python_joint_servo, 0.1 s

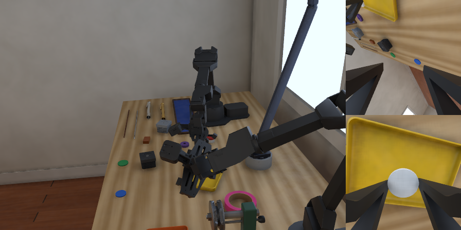R joints 70 30 77 4 67 84, 226 12 67, -2 12 -99, 27 96 11, 37. L joints 18 -18 135 64 44 -46, 339 246 172, 29 -74 -60, 49 66 -58, 50. Camera 456 1008 689, -12 -91 -40, -99 16 -6
right.servo_j([1.214, 0.526, 1.343, 0.069, 1.169, 1.461])
right.gripper.move(0.037)
left.servo_j([0.318, -0.308, 2.352, 1.109, 0.762, -0.795])
left.gripper.move(0.050)

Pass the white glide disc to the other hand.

right.servo_j([1.162, 0.418, 1.486, 0.154, 1.026, 1.394])
right.gripper.move(0.035)
left.servo_j([0.395, -0.263, 2.415, 1.421, 0.719, -1.098])
